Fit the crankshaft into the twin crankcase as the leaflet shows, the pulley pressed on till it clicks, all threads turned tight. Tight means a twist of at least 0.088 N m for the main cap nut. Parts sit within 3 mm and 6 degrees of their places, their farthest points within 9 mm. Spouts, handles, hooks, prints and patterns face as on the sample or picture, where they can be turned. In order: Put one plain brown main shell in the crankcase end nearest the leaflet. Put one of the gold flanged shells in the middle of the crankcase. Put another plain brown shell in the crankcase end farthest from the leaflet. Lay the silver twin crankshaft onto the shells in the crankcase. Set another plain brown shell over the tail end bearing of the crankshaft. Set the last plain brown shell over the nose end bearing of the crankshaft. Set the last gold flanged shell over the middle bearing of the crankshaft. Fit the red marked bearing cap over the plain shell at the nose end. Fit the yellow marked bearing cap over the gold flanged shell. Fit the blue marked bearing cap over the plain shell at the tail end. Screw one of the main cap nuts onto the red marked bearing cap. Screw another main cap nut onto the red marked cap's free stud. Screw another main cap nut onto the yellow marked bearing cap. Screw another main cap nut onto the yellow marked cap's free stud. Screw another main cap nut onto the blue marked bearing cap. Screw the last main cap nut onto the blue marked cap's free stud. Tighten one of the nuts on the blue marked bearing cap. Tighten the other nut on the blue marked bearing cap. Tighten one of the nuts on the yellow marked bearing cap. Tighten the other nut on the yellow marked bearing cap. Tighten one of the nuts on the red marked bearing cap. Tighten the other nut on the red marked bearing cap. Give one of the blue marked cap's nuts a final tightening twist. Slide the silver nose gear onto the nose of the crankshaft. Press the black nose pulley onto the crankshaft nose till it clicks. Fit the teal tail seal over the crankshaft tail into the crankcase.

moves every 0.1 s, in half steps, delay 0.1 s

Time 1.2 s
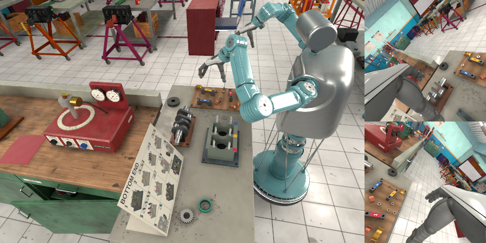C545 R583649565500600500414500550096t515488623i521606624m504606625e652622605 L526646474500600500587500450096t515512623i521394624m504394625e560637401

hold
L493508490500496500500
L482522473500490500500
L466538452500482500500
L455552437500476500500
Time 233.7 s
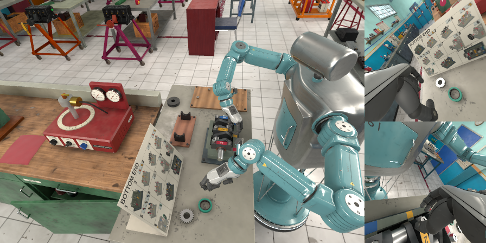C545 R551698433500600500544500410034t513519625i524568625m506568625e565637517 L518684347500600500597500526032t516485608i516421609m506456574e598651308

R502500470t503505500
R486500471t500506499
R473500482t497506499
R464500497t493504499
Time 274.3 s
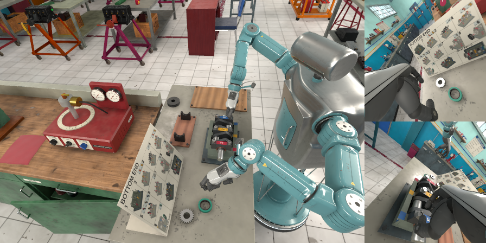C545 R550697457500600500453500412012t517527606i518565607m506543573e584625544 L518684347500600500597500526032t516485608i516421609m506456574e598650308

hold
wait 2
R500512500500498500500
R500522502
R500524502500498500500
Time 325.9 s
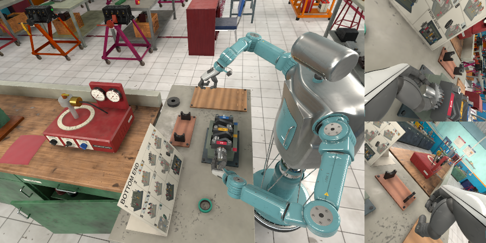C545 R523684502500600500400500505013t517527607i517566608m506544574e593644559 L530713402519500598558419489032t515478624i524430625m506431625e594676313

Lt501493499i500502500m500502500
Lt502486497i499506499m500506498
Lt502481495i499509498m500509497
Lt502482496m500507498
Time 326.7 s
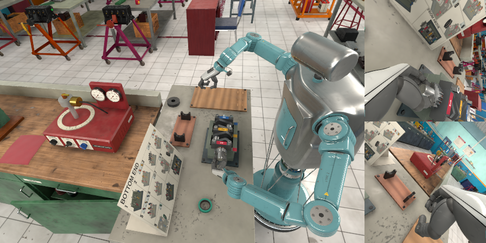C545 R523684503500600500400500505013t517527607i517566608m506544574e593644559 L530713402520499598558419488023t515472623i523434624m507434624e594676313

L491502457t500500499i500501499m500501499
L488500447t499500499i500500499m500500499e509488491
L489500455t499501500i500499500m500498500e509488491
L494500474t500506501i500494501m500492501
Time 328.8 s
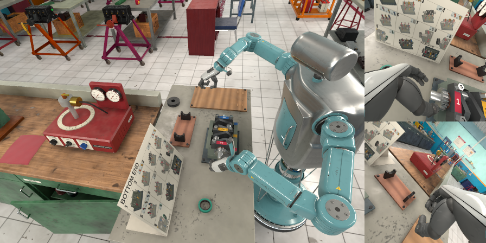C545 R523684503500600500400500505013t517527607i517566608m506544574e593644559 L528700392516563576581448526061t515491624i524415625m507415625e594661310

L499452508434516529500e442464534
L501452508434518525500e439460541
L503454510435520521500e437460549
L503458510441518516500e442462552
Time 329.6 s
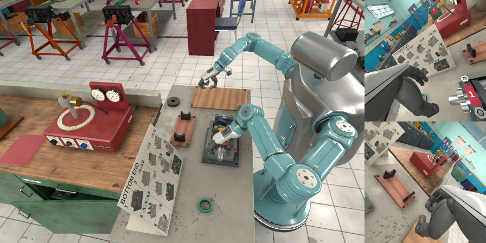C545 R523684503500600500400500505013t517527607i517566608m506544574e593644559 L528685392500600504597499526061t515491624i524415625m507415625e573647327

L500500500494502500500
hold
L500500500
hold
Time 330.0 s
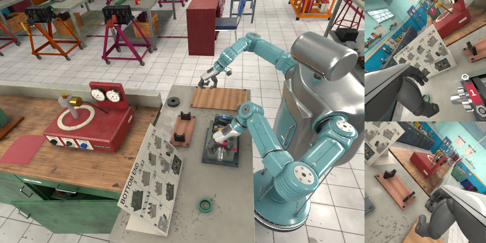C545 R523684503500600500400500505013t517527607i517566608m506544574e593644559 L528684392500600500597500524061t515491624i524415625m507415625e572646328

hold
B500499497
B501495489
B502490478
B503484467
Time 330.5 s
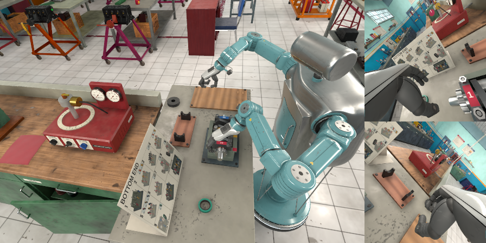C545 R524684505500600500400500507013t517527607i517566608m506544574e595644561 L527684394500600500597500523061t515491624i524415625m507415625e570646330

B504480457
B505476448
B505472440
B506469433
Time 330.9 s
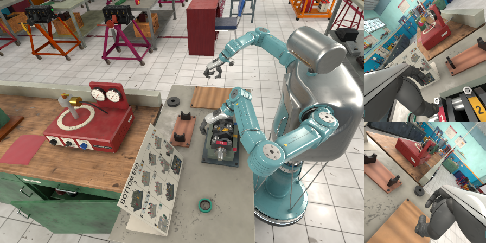C545 R533684529500600500402500519013t517527607i517566608m506544574e610644575 L522684419500600500599500510061t515491624i524415625m507415625e556646350

B506467428
B506465425
B506464424
B505465424
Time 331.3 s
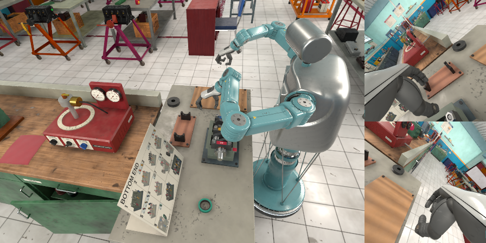C545 R559684573500600500410500543013t517527607i517566608m506544574e641644595 L521684469500600500599500486061t515491624i524415625m507415625e538646387

B505466427
B505468431
B505471436
B505474443
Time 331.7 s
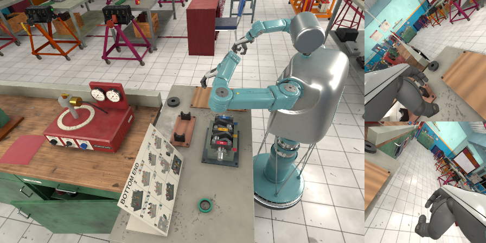C545 R591684605500600500422500562013t517527607i517566608m506544574e676644609 L530684512500600499593500464061t515491624i524415625m507415625e530646429

B504478452
B504483462
B503488472
B502492483
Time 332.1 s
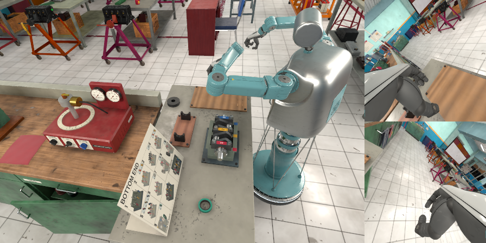C545 R614684621500600500431500572013t517527607i517566608m506544574e702644613 L541684537500600499587500451061t515491624i524415625m507415625e529646458

hold
hold
hold
hold
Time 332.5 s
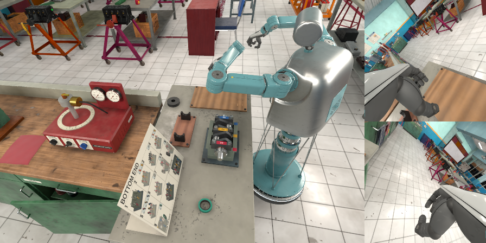C545 R617684622500600500432500574013t517527607i517566608m506544574e706644613 L543684540500600500586500450061t515491624i524415625m507415625e529646464

hold
hold
hold
L480512499t500503500i500498500m500498500
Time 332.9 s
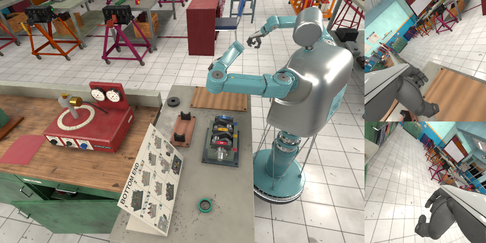C545 R617684622500600500432500574013t517527607i517566608m506544574e706644613 L543684540500600500586500450061t515491624i524415625m507415625e529646464

L458524499t500508500i500492500m500492500
L430538499500498500500t500513500i500487500m500487500
L408550499t500516500i500484500m500483500
L396558500500498500500t500514499i499489500m500486500
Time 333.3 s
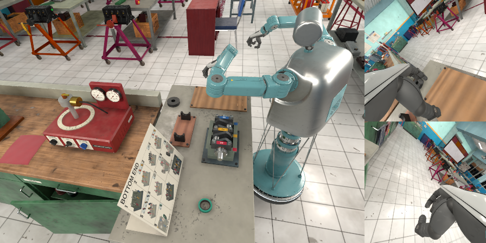C545 R617684622500600500432500574013t517527607i517566608m506544574e706644613 L534689540500600500587500450075t515498624i524408625m507408625e529649460

L394560500
L392558500502498502500i500497499
L392558498502496502500e500518496
L392558500e500516504
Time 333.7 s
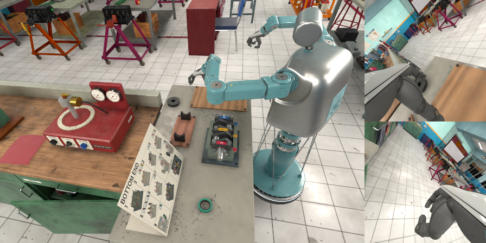C545 R617684622500600500432500574013t517527607i517566608m506544574e706644613 L509703540500600500587500452096t515511623i524397625m507394625e529655455

L392558502500498500500e501520514
L392560500e500522528
L394560500502498502500i500497499
L396556502502498502500
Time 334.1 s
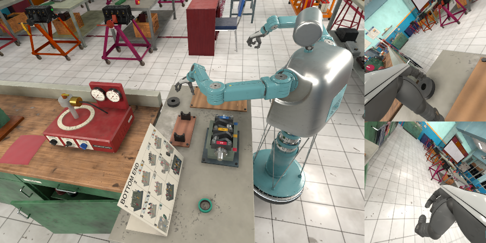C545 R617684622500600500432500574013t517527607i517566608m506544574e706644613 L486715540501600499588499453096t515512623i524397625m507394625e529659458

L404554501
L424542501500498502500
L448528502
L474514502502498502500
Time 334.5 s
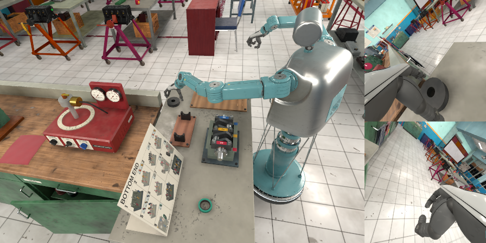C545 R617684622500600500432500574013t517527607i517566608m506544574e706644613 L468726540501600499589499454096t515512623i524395625m507394625e530665468

hold
hold
hold
hold
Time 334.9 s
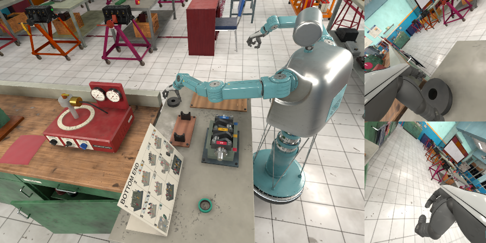C545 R617684622500600500432500574013t517527607i517566608m506544574e706644613 L466727540500600500589500455096t515512623i524395625m507394625e530666471

L500514504
L500526504
L500532504
L500526502t500493501i500503501m500503500
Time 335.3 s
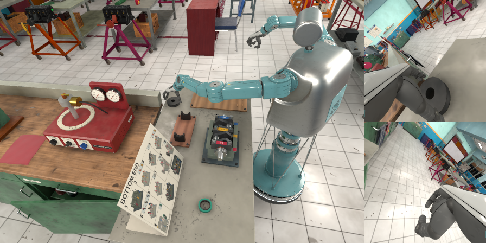C545 R617684622500600500432500574013t517527607i517566608m506544574e706644613 L466730540500600500589500455096t515512623i524395625m507394625e531667472

L502518500t500491501i500505501m500505500
L500508500t500492501m500505500
Lt500494500m500505500
Lt500499500i500495498m500505500
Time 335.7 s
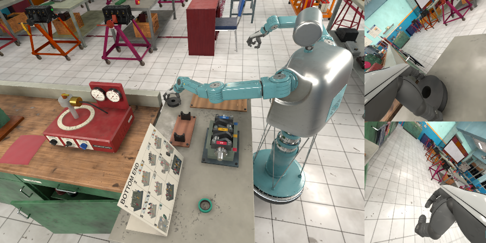C545 R617684622500600500432500574013t517527607i517566608m506544574e706644613 L466734541500600500589500455090t515505624i524401626m507399625e532669473

Lm500505500
Lm500505500
Lm500505500
L500500500t500497501m500501500
Lt500484502i500502501m500505500
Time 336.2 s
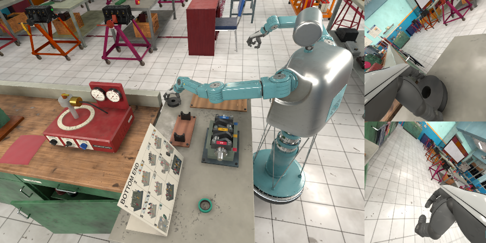C545 R617684622500600500432500574013t517527607i517566608m506544574e706644613 L466734541500600500589500455088t515506624i523400626m507405625e532669473

Lt501471501i500508502m500511500
Lt501463499i499514503m500517499
Lt501467498m499519498
hold
hold
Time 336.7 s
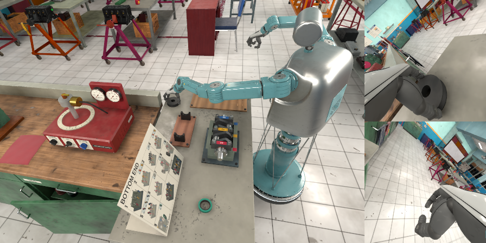C545 R617684622500600500432500574013t517527607i517566608m506544574e706644613 L466733541500600500589500455083t516500625i523401627m507404625e532669473

hold
hold
L500502498
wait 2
Lt500467498i500512502
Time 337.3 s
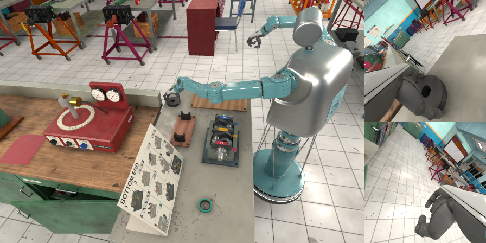C545 R617684622500600500432500574013t517527607i517566608m506544574e706644613 L466734540500600500589500455082t516500625i523402627m506404625e531669473

hold
L500498500
L500488500
L502470502
L512442505
L527422506e488456473
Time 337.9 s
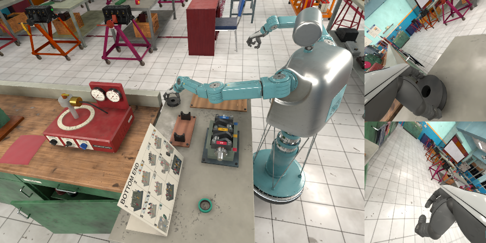C545 R617684623500600500432500574013t517527607i517566608m506544574e706644613 L466732540500600500589500455082t516500625i523403627m506404625e531668472

L545408509500502500500t499468499m500519499
L561404512
L575412515500504500500
L588422518
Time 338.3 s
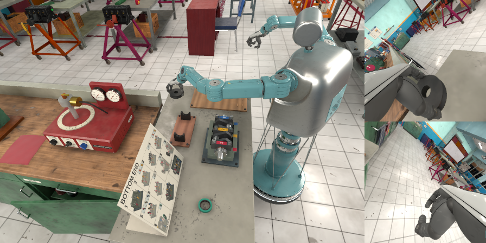C545 R617684622500600500432500574013t517527607i517566608m506544574e706644613 L475714542500600500589500454082t515500625i523403627m506404625e529659465

L598436521500504498500
L604446521
L610458522498504498500e500478504
L612466524500504500500e501478512
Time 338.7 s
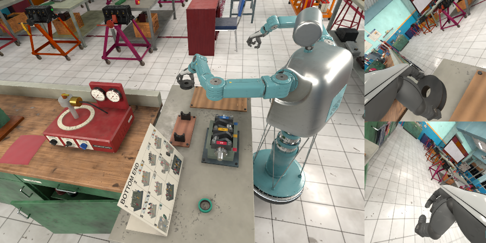C545 R617684623500600500432500574013t517527607i517566608m506544574e706644613 L494700546500600500588500452082t514500625i523403627m506404625e529654461

L614474524500504500500e501484520
L614480524500506498500e502490528
L614482524e505490540
L616484524498504498500e508488552
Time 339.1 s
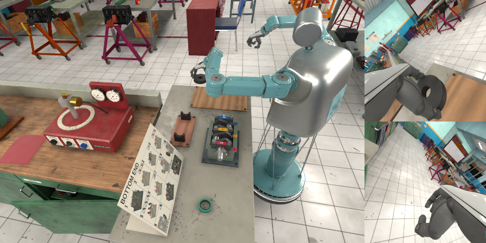C545 R617684622500600500432500574013t517527607i517566608m506544574e706644613 L515695550499600500586501450082t514500625i523403627m506404625e529651465

L616486524500504500500t502468499i500510502e510488555
L614486524500506500500e512488559
L612478522e519484569
L606474520498504498500e523480571
